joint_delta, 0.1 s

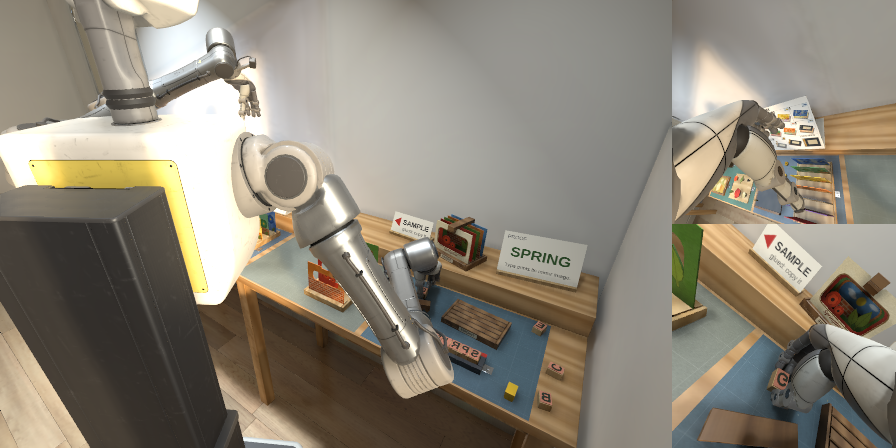R joints -16 32 1 111 11 -60 36, 442 -523 24, 3 -1 -100, 90 -42 3, 30, tips 14 25 134, 26 70 136, 7 72 136, -11 44 71. L joints 85 40 -51 104 60 -102 72, 689 56 523, 0 0 -100, -100 0 0, 104, tips 9 10 133, 25 -112 135, 6 -113 135, -11 -113 131. Torso joints 840. Base. Camera -435 -365 701, 88 11 -45, 11 -99 -3

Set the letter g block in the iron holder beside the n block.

R501500500498500501500485t500500500i499498500m500496500r500500500 B500500500
